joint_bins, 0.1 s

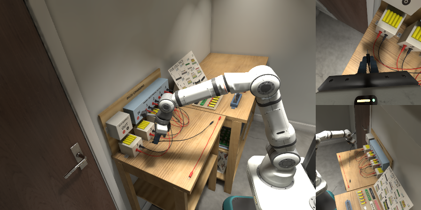R joints 1 16 94 6 51 -16, 641 6 154, 33 7 -94, 20 -98 0, 10. Torso joints 361. Base. Camera 454 681 821, 18 -81 -55, -98 -14 -12

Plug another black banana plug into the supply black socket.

128 135 115 122 135 146 0 128 128 128 128
